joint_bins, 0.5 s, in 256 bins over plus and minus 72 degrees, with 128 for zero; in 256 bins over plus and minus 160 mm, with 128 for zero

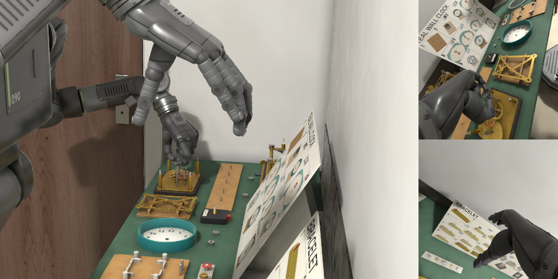R joints 77 69 -37 109 -104 99 -149, 428 -371 434, 0 0 -100, 100 0 0, 96, tips 15 -12 123, 21 106 124, 4 106 125, -13 107 122, -28 104 102. L joints -27 42 41 102 80 -82 -61, 260 497 78, 0 3 -100, -75 66 2, 11, tips 17 -29 106, 18 -65 108, 6 -45 64, -10 -42 58, -22 -41 52. Torso joints 387. Base. Camera 540 -1077 621, -12 95 -28, 99 13 2

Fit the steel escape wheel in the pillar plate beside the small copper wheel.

128 128 128 128 128 128 128 255 128 128 128 128 128 128 128 128 128 128 128 128 128 128 128 130 126 122 121 126 132 119 20 128 128 128 128 128 128 128 128 128 128 128 128 128 128 128 128 128 128 128
